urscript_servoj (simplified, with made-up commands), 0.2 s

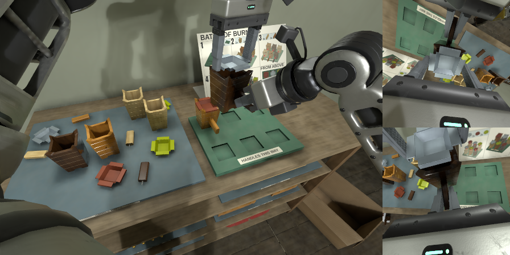R joints 58 11 -48 105 52 -84 13, 471 76 1090, 37 59 -72, 84 -55 -3, 13. L joints 114 24 -100 71 -68 99 104, 507 128 1162, -4 0 -100, -83 55 3, 77. Torso joints 463. Base. Head 26 45. Camera 113 36 1338, 63 32 -71, 45 -90 0
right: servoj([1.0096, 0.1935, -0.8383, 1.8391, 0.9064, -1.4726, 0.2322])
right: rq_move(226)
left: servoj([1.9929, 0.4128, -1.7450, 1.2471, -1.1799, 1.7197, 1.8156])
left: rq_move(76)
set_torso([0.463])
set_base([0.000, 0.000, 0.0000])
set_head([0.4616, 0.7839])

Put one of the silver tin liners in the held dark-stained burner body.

right: servoj([1.0086, 0.1945, -0.8375, 1.8422, 0.9058, -1.4716, 0.2330])
right: rq_move(255)
left: servoj([1.9693, 0.4278, -1.7506, 1.2794, -1.1893, 1.6931, 1.8210])
left: rq_move(86)
